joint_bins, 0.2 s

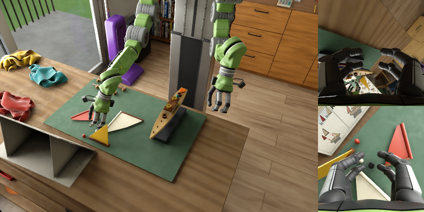R joints -9 10 48 33 132 91 -60, 645 -193 56, 30 -30 -91, -71 -71 1, 29, tips 18 -23 146, 18 23 146, -18 23 146, -18 -23 146. L joints 23 -33 63 95 55 -128 -123, 461 311 199, 43 0 -90, 78 50 37, 37, tips 19 27 131, 18 -26 131, -18 -26 131, -18 26 131. Torso joints 758. Base. Camera 1239 441 935, -65 -32 -69, -46 89 1

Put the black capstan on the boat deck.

128 130 123 127 130 123 132 59 128 128 128 128 128 128 128 128 128 128 128 128 128 128 128 128 128 128 128 74 128 128 128 128 128 128 128 128 128 128 128 128 128 128 128 128
